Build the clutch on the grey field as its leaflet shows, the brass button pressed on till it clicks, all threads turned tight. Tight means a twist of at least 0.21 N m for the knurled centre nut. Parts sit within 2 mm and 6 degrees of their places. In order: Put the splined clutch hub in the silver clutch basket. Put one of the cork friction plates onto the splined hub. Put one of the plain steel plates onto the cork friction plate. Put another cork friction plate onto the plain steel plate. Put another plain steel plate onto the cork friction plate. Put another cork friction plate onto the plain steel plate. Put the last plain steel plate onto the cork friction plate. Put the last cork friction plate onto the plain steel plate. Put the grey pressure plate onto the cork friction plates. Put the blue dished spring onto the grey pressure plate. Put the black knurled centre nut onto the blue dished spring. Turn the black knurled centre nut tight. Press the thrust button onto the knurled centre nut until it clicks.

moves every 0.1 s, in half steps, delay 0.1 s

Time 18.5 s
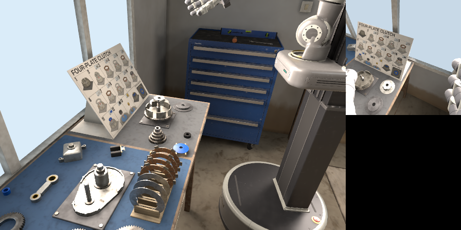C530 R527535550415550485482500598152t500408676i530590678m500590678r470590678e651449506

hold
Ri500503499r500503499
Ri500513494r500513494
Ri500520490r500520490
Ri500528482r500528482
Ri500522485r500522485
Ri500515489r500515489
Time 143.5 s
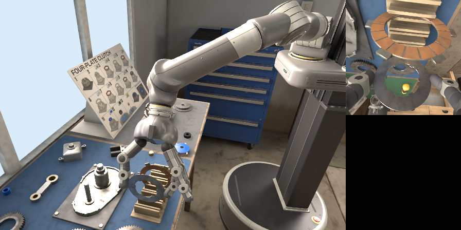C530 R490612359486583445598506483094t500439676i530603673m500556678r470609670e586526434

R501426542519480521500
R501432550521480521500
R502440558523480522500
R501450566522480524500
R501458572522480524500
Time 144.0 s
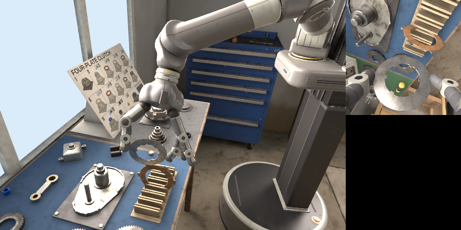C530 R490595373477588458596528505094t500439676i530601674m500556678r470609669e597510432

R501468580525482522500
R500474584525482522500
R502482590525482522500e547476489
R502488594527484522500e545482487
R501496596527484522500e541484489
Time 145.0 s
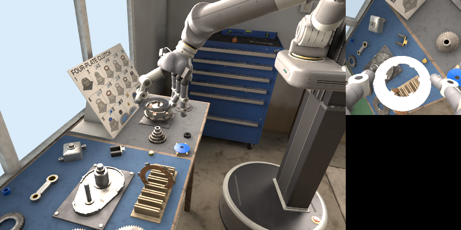C530 R491591425451586489570547554093t500439676i530601674m500556678r470609669e617498428

R501524598531486518500
R502528594531486516500e509518487
R502530592531486514500e503522486
R502532590531486514500e499522488
R500532586531484514500e497528486
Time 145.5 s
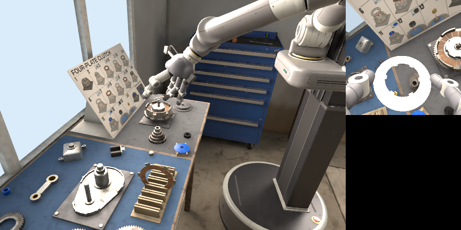C530 R491598452438579504554538575093t500439676i530601674m500556678r470609669e619501426

R502534582531484512500e498548476
R503536574531484512500
R503534566533484512500
R502534558533484510500
R501532550531484510500
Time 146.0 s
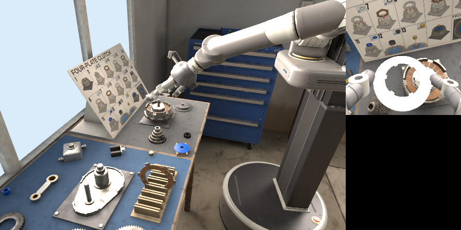C530 R491608472429568516537517591093t500439676i530601674m500556678r470609669e620523417

R501534542527484510500
R502536534525486510500
R500540522520490507500
R501540514512494505500
R502534506
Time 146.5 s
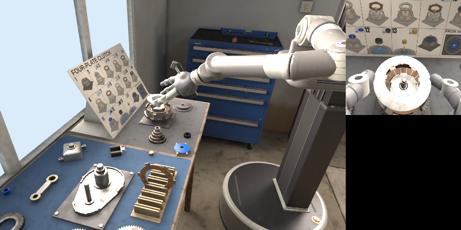C530 R491618480422559521525500597093t500439676i530601674m500556678r470609669e624552413

R502524502502498500500
R500512500
R500504500
hold
hold
R500502500500498500500
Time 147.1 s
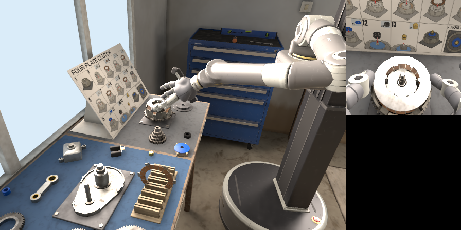C530 R491621481422559520524499597093t500439676i530601674m500556678r470609669e624556413

R500506500500496500500t500505500m500494500
R500508500500496500500i500502499m500495500r500503498
R500506500500496498500t500504500i500504498r500504497
R500504500i500506497r500505496
Ri500506496m500496500
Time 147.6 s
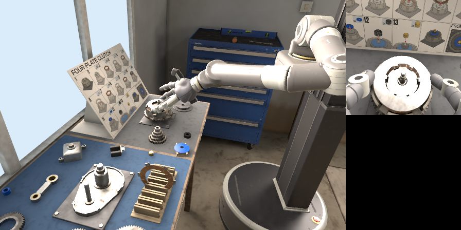C530 R491623480422559518522498598094t500439676i530602673m500556678r470611668e624559413

Rt500503500i500505497r500505496
Ri500504497
Ri500504498r500506495
Ri500503498
Rt500502500m500497500r500504497
Rt500501500i500499501m500499500r500502499
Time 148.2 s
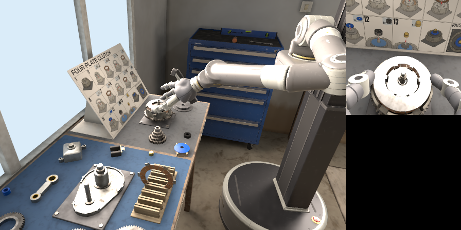C530 R491623481422560518521499598094t500439676i530611668m500557678r470611668e624559413

Rt500499500i500498501m500501500r500501500
Rt500498500m500502500
Rt500496500m500503500
Rt500495500m500504500
Ri500508495m500506500r500507495
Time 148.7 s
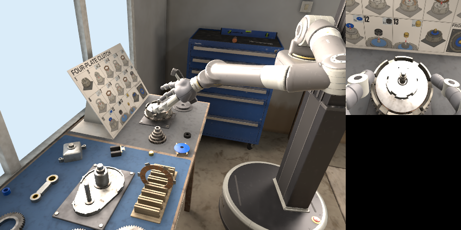C530 R491623480422560518521499598098t500438676i530609669m500559678r470611668e624559413

Ri500512492r500510492
Ri500512491r500510492
Ri500508493r500509492
Rr500505496
Ri500503497r500505496
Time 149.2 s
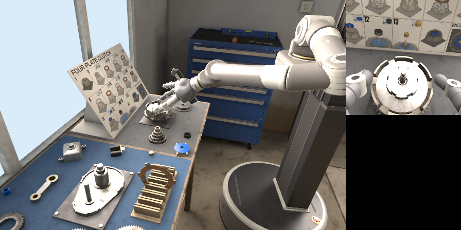C530 R491623480422560518521499598107t500434676i530620661m500564678r470619662e624559413

Ri500503497r500505496
Ri500503497r500504496
Ri500506495
R500496500498500500500i500507494r500502498
R500476494494504498500i500508493r500504496
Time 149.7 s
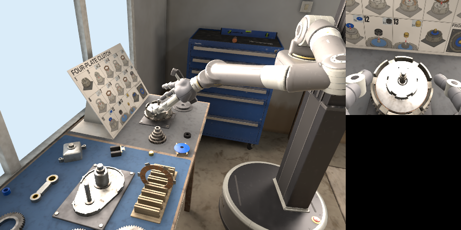C530 R491623480422560518521499598107t500434676i530620661m500564678r470621660e624558413

R501458488488510493500t500495500i500503497m500504500r500503497
R501458482483514487500t500490500m500509500r500505496
R500468478477518484500t500491500r500503497
R498476472475520484500r500504497
R498478464475520482500r500501499
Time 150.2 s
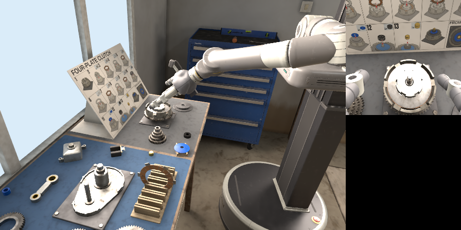C530 R491614476430569517534511593123t500426676i530624657m500572678r470624658e617527417

R501480458475518482500
R499480456475518482500
R499484452475520482500r500502498
R501486450475520482500
R504490446475518482500
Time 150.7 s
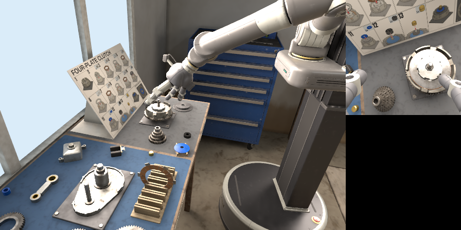C530 R491610463444583510553526581125t500425676i530624657m500573678r470623659e611505427

R502490444475520484500
R500492442473520484500
R500494438473520482500
R502496436473518482500
R502498434473518484500
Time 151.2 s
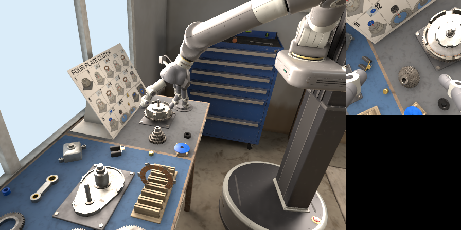C530 R492607446459591498572533561125t500424676i530624657m500573678r470623659e607501431

R503498432475518484500e481498511
R501498432475520484500e479502511
R501498428473520482500e477498514
R501498430473518484500
R503500430473518484500
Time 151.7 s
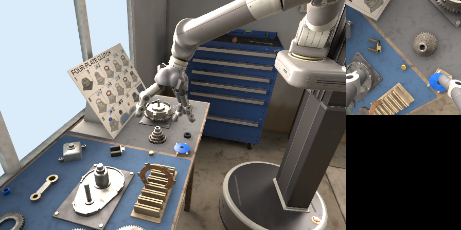C530 R493607426472594482586533538125t500424676i530624657m500573678r470623659e602501434

R503500430473518484500
R501500430473518484500
R503500432473518484500
R503500432473518484500
R503500432473518484500
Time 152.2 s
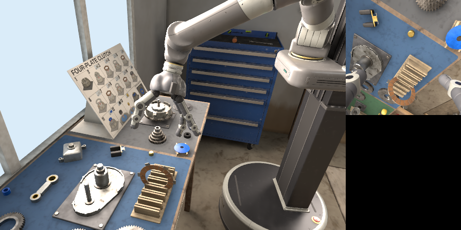C530 R494607406481591463596525513125t500424676i530624657m500573678r470623659e595501438

R502500434475520484500
R502500436475520484500
R502500438473518484500
R502500442473518484500
R502498448475518486500e488510505
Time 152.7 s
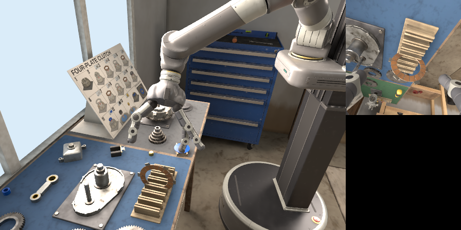C530 R494607388486582445599510490125t500424676i530624657m500573678r470623659e590504441

R503496456479516489500e492510501
R502498468485510491500
R499498480490506495500
R501500492494504498500
hold
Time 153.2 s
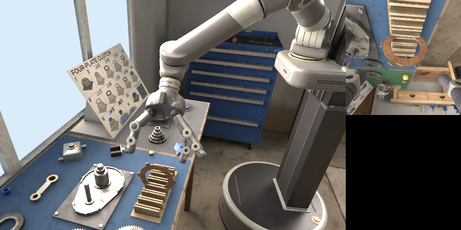C530 R495606378486575435598499478125t500424676i530624657m500573678r470623659e588505441

hold
hold
R500528498
R500558494
R498570494
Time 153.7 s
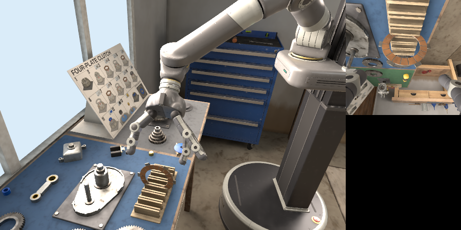C530 R495611378486574435597499478125t500424676i530624657m500573678r470623659e587509440

R498562496
R500550498
R502538498
R502526500
R500512500
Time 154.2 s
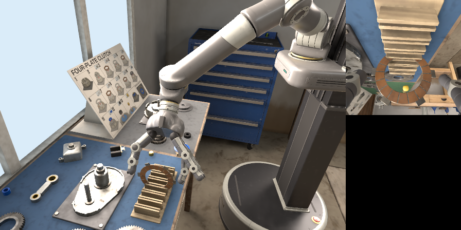C530 R495625376486574435598499478125t500424676i530624657m500573678r470623659e583517439

hold
hold
hold
R500502502
Rt500504500m500496500r500502498
R500502500t500512500m500489500
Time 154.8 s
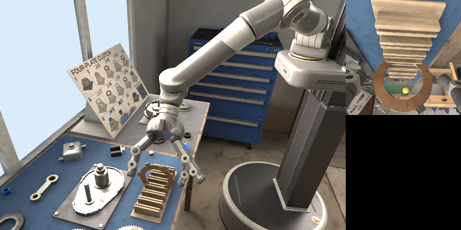C530 R495626376486574435597499478125t500424676i530624657m500573678r470623659e583518439

Rm500489500
Rt500502500i500499501m500497500r500501499
Rt500502501i500493506m500493501r500498501
Rt500504501m500490502r500494505
Rt500508501i500492506m500489501r500492506
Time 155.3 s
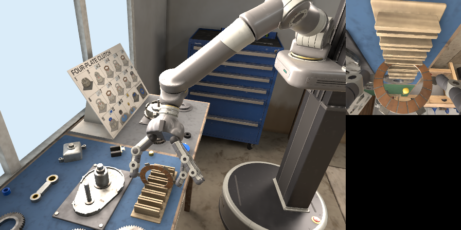C530 R495626376486574434597499478112t500430676i530621660m500566678r470619662e583518439

Rt500509500i500492506r500494505
Ri500492506r500495503
Ri500492505m500490500r500498501
Ri500492505r500498501
R502496500i500492505m500489500r500494503
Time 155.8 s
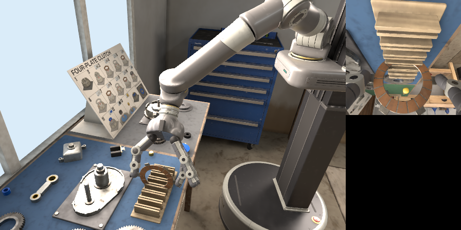C530 R495627376486574435597499478110t500432676i530609669m500566679r470609669e583518439

R500476504500498500500i500492505r500494504
R499456510504496502500i500492505r500494504
R496454524510492507500i500494503r500495503
R498464534515488509500r500499500
R499478548519484511500e519482493
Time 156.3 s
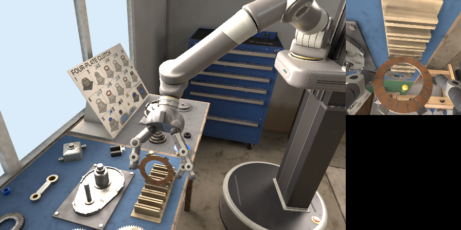C530 R494619379486576437598502481110t500432676i530599675m500566678r470602674e585513440

R498486558523480514500t500506501i500498501r500499500
R498490566527478514500i500497501m500488501r500497501
R496488566527478514500r500496502
R497490570525480516500m500489501r500496502
R497490572525480516500r500496502
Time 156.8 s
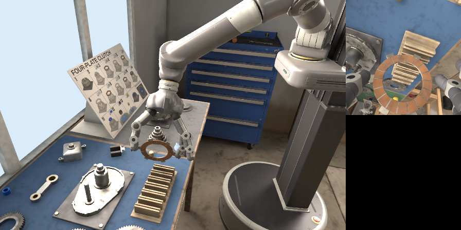C530 R494615395486587452599517501111t500431676i530595676m500565678r470599675e590508439

R497488574527478514500
R497486574527478514500
R497486574527480516500
R497488576527480516500e527496482
R497488574527480516500
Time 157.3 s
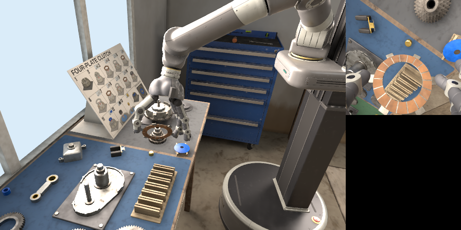C530 R493611419479594473591529529111t500431676i530594676m500565678r470595676e597504436

R497490574527480516500
R499490576525480514500
R499490574525480514500
R497492572527480516500
R497494570527480516500
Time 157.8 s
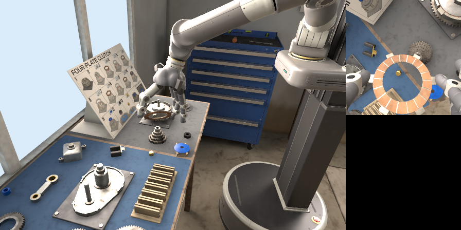C530 R492609438471595489580531551111t500431676i530594676m500565678r470595676e601503433

R497494568527480516500
R497496568527480516500e525512480
R500498564527480516500e519516481
R500500560525480516500e519512483
R500502558525480516500e517512485
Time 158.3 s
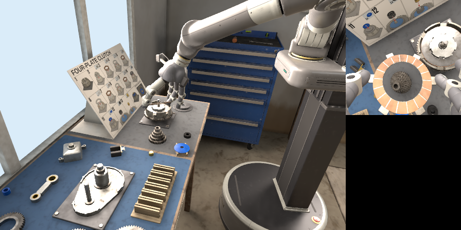C530 R491607459456589506561525575111t500431676i530594676m500565678r470595676e608505428

R500506556527480516500e515512487
R499508550527480516500e511512489
R499510544525480516500e509518487
R501514540525480516500
R501518538527480516500
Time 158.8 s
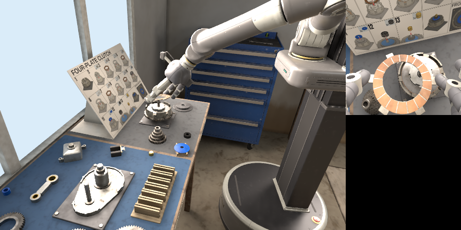C530 R490609473441579516541513590111t500431676i530594676m500565678r470595676e611509425

R502522532525480514500
R500528524521482511500
R499534516515488509500
R499536508510492507500
R502532504
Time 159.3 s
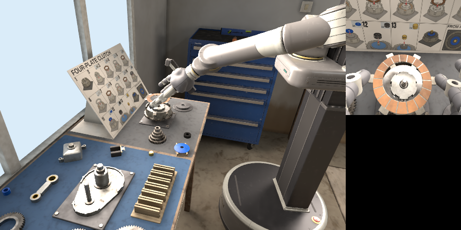C530 R490617480430568521526498597111t500431676i530594676m500565678r470595676e615533416

R502524500
R500512500
hold
hold
R500506502498500500500
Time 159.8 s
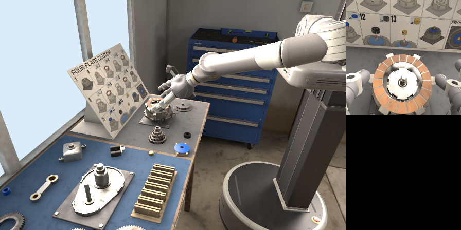C530 R490621480429568520525497597111t500431676i530594676m500565678r470595676e615536416

R500514502496500498500
R500518502
R500516500
R500514500
R500512500
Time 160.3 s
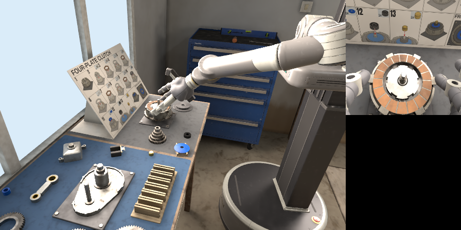C530 R490625481430569519525498597111t500431676i530594676m500565678r470595676e613539416

R500510500
R498508500t500506500m500492500
Rt500502500m500497500
Rt500499500m500501500
R500500502t500498500m500502500
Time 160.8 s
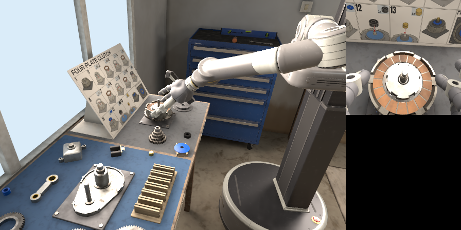C530 R490627480430569519525498597113t500430676i530594676m500566678r470595676e613540416

Rt500496501m500503501
Rt500495501m500504500
Rt500491500i500515492m500509500r500514492
Ri500517491m500508500r500520488
Rt500496499i500517490r500520487
Ri500516489r500515489
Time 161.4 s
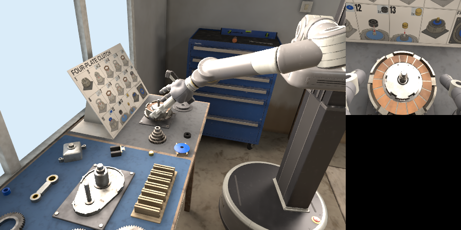C530 R490627481430569519525498597132t500421676i530610668m500576678r470612667e613541416

Ri500514490r500511492
Ri500510492
Ri500505496r500504496
Ri500502498r500502498
Ri500504496
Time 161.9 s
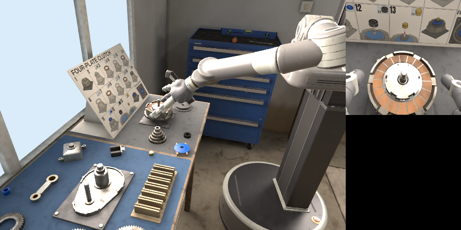C530 R490627481430569519525498597133t500421676i530622660m500577678r470623658e613541416

R500496500t500504500i500503497m500497500
R500472502500500498500t500512500m500489500
R502446504498502496500
R511436513497502492500t500509500m500489500
R520438525495502488500t500505500m500489500
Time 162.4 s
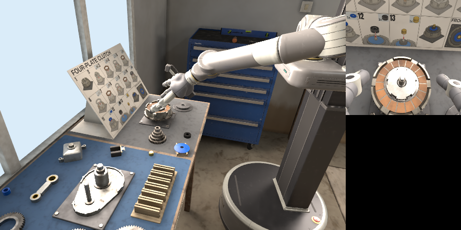C530 R491617482432571519526499597112t500431676i530622660m500566678r470625656e613528418

R535452539493504480500t500504500m500489500
R547470551494506476500t500506500m500490500
R552490560492506473500t500508500m500496500
R558508564492506473500t500509500m500496500
R558522564494506476500t500505500i500503497m500500499
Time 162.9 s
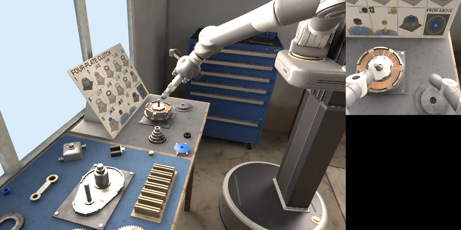C530 R504611496450585516530499595092t500439676i530622660m500555678r470625656e606506428

R556532562494506478500t500499500i500502498m500494500r500498502
R550536554493504480500t500499500i500503497m500499500r500500501
R545534547495504480500t500503500
R532526534497504486500t500505500
R519516521497502490500t500501500m500499500
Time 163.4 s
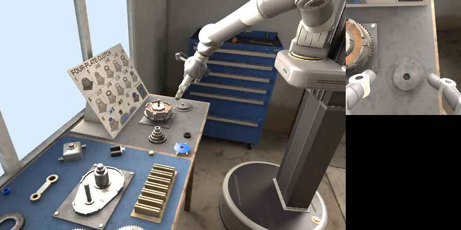C530 R517620509466593513534499594087t500442676i530621661m500552678r470624658e596504436

R509508511t500502500i500503498m500494500r500499500
Rt500502500i500504496m500501500r500501499
Rt500503500i500503497m500497500
Rt500502500i500503498m500503500r500505496
R500504500
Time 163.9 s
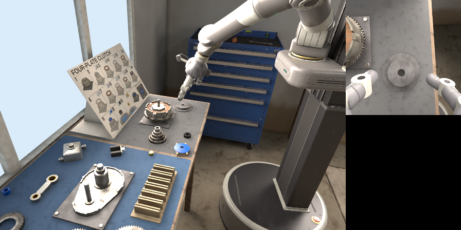C530 R519621511468594513534499594082t500445676i530624657m500550678r470622659e594504437

R500528500r500502498
R500550500e480538495
R498556500
R500550500
R502536500
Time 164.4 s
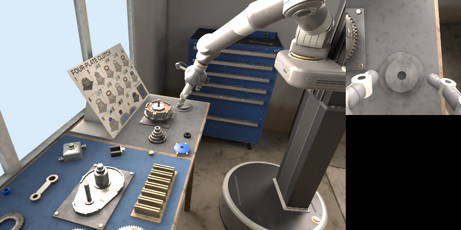C530 R518633510469594513534499594084t500445676i530624658m500552678r470624657e589512436

R502524500
R500514500
R500508500
hold
R500500500
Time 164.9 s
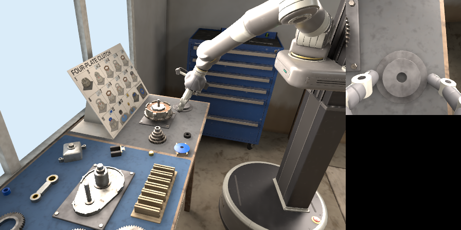C530 R519637510468594513534499594084t500445676i530624658m500552678r470624657e588515436

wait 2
Rt500508500m500492500
Rt500512500m500488500
Rt500512500m500488500
Rt500512500m500501500
Rt500501499m500496499
Rt500505499i500497502m500487498r500495504
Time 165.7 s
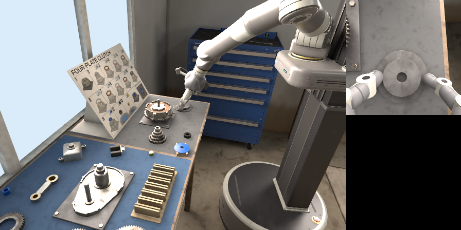C530 R519637510468594513534499594070t500455676i530624658m500547679r470624657e588515436

Rt500508498i500493506m500476495r500493506
Rt500511498i500491508m500478496r500493506
Ri500493506r500492506
Ri500494505r500492506
Ri500495503r500492506
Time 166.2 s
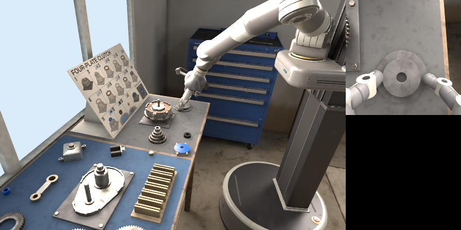C530 R519637510468594513534499594069t500453676i530613667m500545678r470615665e588515436

Ri500496503r500492505
Ri500496503r500492505
R498490500i500495503r500493504
R496472498i500499501r500493504
R489454489
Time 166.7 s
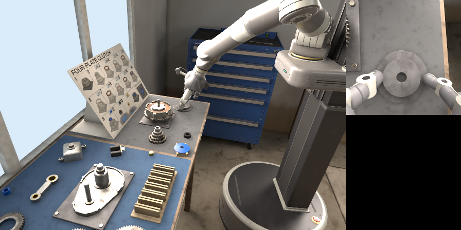C530 R518635510468594513534499594069t500453676i530605672m500545678r470604672e589513437

R478440476i500499500r500495502
R466434464500498500500i500499500
R455430455500496500500i500499501r500497501e531476490
R448432446500496500500i500496502r500496502
R444436442500494500500
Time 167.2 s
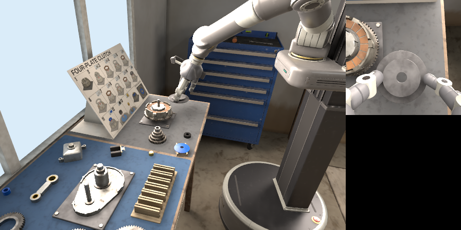C530 R510618501468594512532499595069t500453676i530606671m500545678r470597675e597505435

R442446442500494500500i500499501
R440460440500494500500i500498501r500499500
R444480442500494500500
R453504451500494500500i500501499
R466524466500494502500i500500499
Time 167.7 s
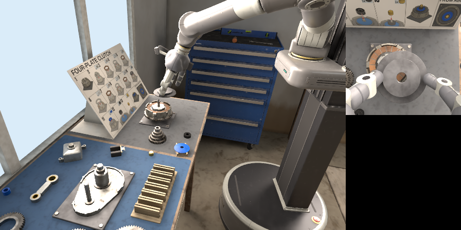C530 R494607485468594511527498596069t500453676i530600675m500545678r470594676e596506434

R481538481i500499500
R493542491
R498538498500498500500i500495502
R500530500
R500518500e496514496
